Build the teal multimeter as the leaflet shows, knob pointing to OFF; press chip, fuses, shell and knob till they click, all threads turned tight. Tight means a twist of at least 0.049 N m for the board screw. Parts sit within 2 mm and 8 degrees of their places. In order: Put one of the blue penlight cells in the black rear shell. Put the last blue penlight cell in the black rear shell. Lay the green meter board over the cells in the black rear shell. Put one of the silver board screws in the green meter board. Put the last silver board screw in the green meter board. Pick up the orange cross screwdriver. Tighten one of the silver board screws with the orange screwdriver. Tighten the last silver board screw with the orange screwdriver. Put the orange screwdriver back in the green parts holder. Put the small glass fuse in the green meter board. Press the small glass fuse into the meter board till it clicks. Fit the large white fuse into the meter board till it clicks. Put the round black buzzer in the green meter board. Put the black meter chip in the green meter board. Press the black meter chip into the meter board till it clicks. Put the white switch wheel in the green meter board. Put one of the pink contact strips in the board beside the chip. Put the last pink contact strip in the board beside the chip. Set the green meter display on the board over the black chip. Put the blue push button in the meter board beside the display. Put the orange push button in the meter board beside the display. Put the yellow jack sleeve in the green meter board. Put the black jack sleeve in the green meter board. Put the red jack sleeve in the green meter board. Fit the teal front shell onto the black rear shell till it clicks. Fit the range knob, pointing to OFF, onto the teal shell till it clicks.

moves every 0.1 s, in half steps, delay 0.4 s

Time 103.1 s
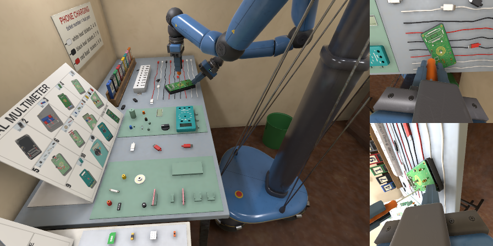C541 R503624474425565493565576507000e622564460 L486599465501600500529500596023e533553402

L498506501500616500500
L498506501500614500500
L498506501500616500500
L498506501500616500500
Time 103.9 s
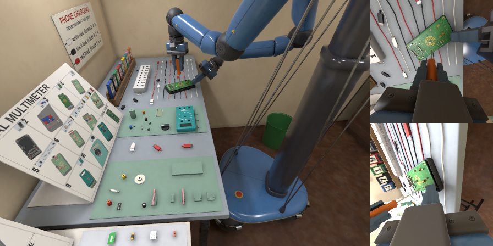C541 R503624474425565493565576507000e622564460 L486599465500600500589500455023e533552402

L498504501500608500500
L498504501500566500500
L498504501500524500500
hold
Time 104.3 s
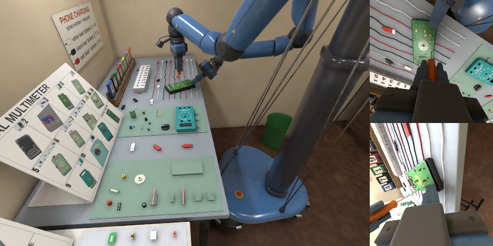C541 R503624474425565493565576507000e622564460 L486599465499600500512500401023e534553402

hold
L498496501
L498488501498492501500
L498488501498452501500
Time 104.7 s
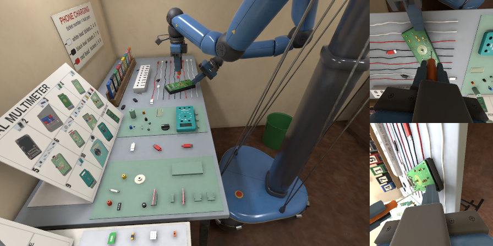C541 R503624474425566493565576507000e622564460 L486600465500600501483501401023e534553402

L499494503500410500500
L499500503500390500500
L498500501500386500500
L498500501500386500500
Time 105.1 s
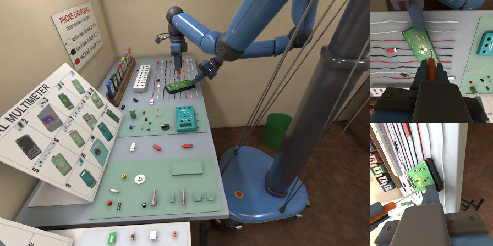C541 R503624474425566493565576507000e622564460 L486598465499600500491500400023e534553402

L498502501500388500500
L498502501500388500500
L498500501500386500500
L499500503499386498500
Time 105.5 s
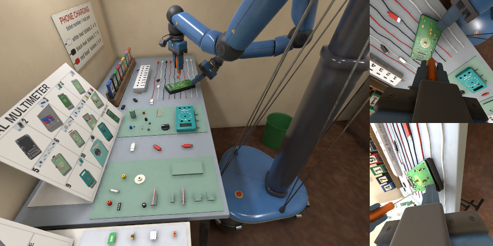C541 R503624474425566493565576507000e622564460 L486597465499600500575500433023e534552403

L499500503501386497500
L498500501500386500500
L498502501500386500500
L499502503500386500500
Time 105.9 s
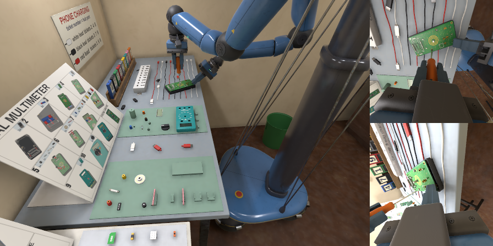C541 R503624474425566493565576507000e622564460 L486598465500600499600500503023e533552403

L498500501500386500500
L498500501500386500500
L498500501500386500500
L498500501500386500500
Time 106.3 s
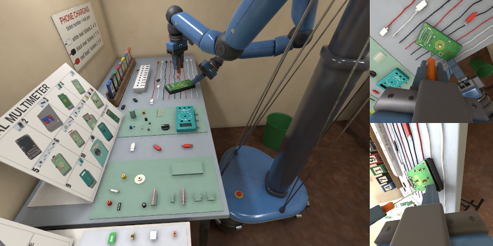C541 R503624474425566493565576507000e622564460 L486598465500600500562500578023e533552403

L499500503500386500500
L499502503500386500500
L498502501500388500500
L498500501500386500500
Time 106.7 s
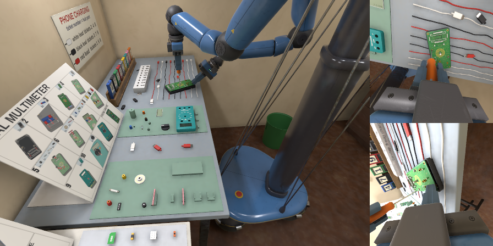C541 R503624474425566493565576507000e622564460 L486597465500600500480500598023e533552403

L498502501500394500500
L498510501500434500500
L500518500500486500500
L501514502500544500500
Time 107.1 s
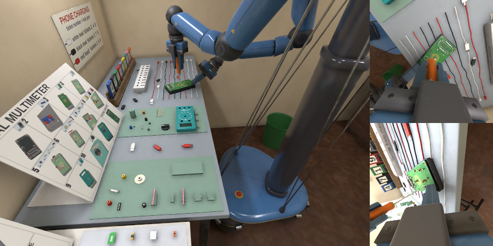C541 R503624474425566493565576507000e622564460 L486598465500600500412500548023e533552403

L498506501500590500500
L498504501500610500500
L498504501500616500500
L498504501500616500500
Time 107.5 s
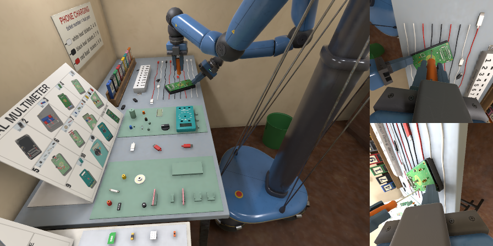C541 R503624474425566493565576507000e622564460 L486600465500600501401500517023e534553402

L498504501500616500500
L498504501500616500500
L498504501500616500500
L498504501500616500500
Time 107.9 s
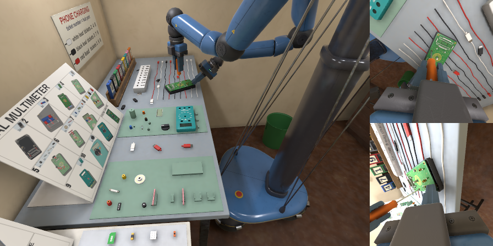C541 R503624474425565493565576507000e622564460 L486600465500600500445500584023e533553402

L498504501498614501500
L498504501498616501500
L498504501500616500500
L498504501500616500500
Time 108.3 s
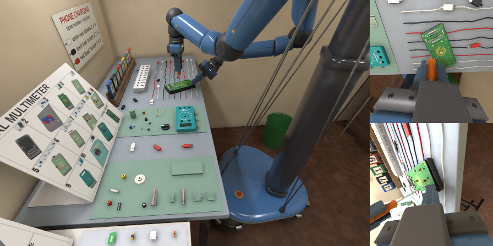C541 R503624474425565493565576507000e622564460 L486600465501600500529500596023e533553402

L498504501500616500500
L498504501500616500500
L498504501498614501500
L498504501498614501500
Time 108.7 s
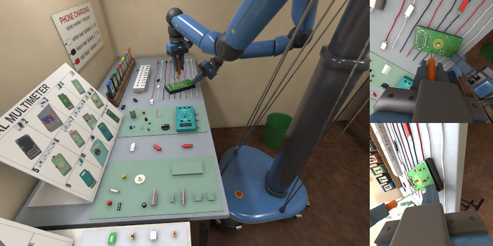C541 R503624474425565493565576507000e622564460 L486600465500600500592500540023e533552402

L498504501500616500500
L497504499500616500500
L498504501500616500500
L498504501500616500500
